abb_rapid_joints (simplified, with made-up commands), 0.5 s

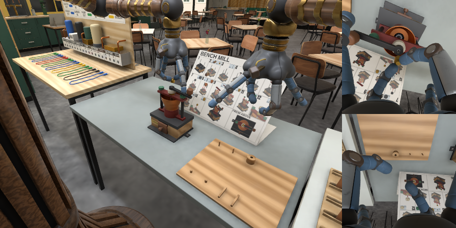R joints 79 79 -99 129 75 -90 6, 498 -369 1048, 0 0 -100, 71 71 0, 45, tips 0 -32 163, 146 0 158, 0 32 163, -143 0 160. L joints 31 75 -97 119 73 -91 63, 530 15 1032, 1 0 -100, -90 43 0, 11, tips 0 14 163, 115 0 177, 1 -16 163, -126 0 173. Torso joints 460. Base. Camera -72 -517 1343, 64 57 -52, 67 -74 0
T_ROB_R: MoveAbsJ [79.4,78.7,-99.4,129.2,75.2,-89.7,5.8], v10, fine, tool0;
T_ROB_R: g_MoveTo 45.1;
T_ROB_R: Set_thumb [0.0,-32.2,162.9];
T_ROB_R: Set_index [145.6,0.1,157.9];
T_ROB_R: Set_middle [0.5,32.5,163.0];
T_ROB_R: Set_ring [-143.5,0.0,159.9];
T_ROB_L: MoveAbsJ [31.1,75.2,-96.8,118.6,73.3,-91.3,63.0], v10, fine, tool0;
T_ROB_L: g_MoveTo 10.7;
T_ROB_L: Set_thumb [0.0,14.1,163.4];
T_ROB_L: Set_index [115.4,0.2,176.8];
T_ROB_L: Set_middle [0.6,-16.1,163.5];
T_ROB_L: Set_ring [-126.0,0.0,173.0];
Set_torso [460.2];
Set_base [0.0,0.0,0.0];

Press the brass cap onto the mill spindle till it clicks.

T_ROB_R: g_MoveTo 45.2;
T_ROB_R: Set_thumb [0.0,-31.9,162.9];
T_ROB_R: Set_index [146.1,0.1,157.4];
T_ROB_R: Set_middle [0.5,32.6,163.1];
T_ROB_R: Set_ring [-146.8,0.0,156.6];
T_ROB_L: MoveAbsJ [31.1,74.5,-97.5,119.2,72.4,-91.1,63.7], v20, fine, tool0;
T_ROB_L: g_MoveTo 0.0;
T_ROB_L: Set_thumb [0.0,0.2,151.4];
T_ROB_L: Set_index [115.5,0.2,176.8];
T_ROB_L: Set_middle [-0.5,5.9,145.4];
T_ROB_L: Set_ring [-129.3,0.0,170.7];
Set_base [0.0,0.1,0.0];
